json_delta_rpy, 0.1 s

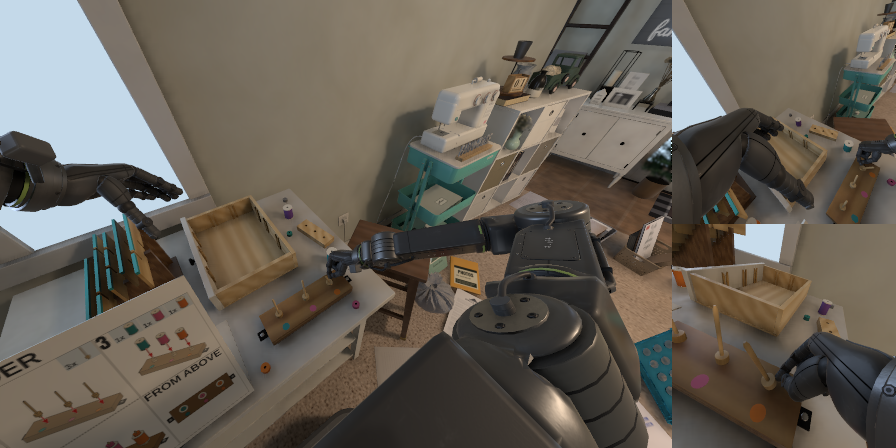R 428 -242 41, -2 45 -89, 100 6 1, 0, tips 8 43 98, 15 40 101, 6 37 53, -9 36 47, -18 35 43. L 500 20 372, -20 -46 -87, -92 40 0, 81, tips 13 10 103, 18 -89 104, 3 -90 105, -11 -90 102, -24 -88 86. Base. Head -34 44. Camera 122 -49 605, 59 -41 -70, -56 -83 0

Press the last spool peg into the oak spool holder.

{"right": {"position": {"x": -0.2, "y": 0.1, "z": -1.9}, "thumb": {"thumb_x": -1.4, "thumb_y": -4.7, "thumb_z": 4.4}, "index": {"index_x": -1.2, "index_y": 4.5, "index_z": 4.7}}, "left": {"position": {"x": -0.1, "y": 0.6, "z": 0.0}}, "base": {"forward": 0.3, "left": -0.1, "turn_left": 0.0}}
